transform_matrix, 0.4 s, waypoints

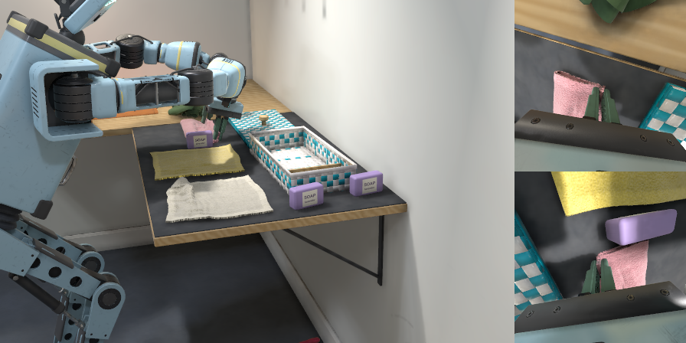R 571 24 16, -28 9 -96, -93 22 29, 5. L 623 231 16, -29 7 -96, 93 -23 -30, 7. Base. Camera -241 -1791 590, 44 83 -33, 88 -48 -4
right matrix: -0.240 -0.930 -0.280 0.571 -0.971 0.225 0.085 0.024 -0.016 0.292 -0.956 0.016; gripper: 0.005
left matrix: 0.236 0.928 -0.287 0.623 0.972 -0.226 0.070 0.231 0.001 -0.295 -0.955 0.016; gripper: 0.007
base: 0.000 0.000 0.000

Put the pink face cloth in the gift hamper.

right matrix: -0.234 -0.951 -0.203 0.559 -0.972 0.228 0.052 0.026 -0.003 0.209 -0.978 0.031; gripper: 0.006
left matrix: 0.237 0.951 -0.201 0.614 0.972 -0.232 0.047 0.235 -0.002 -0.206 -0.979 0.033; gripper: 0.008
base: -0.001 0.000 0.000
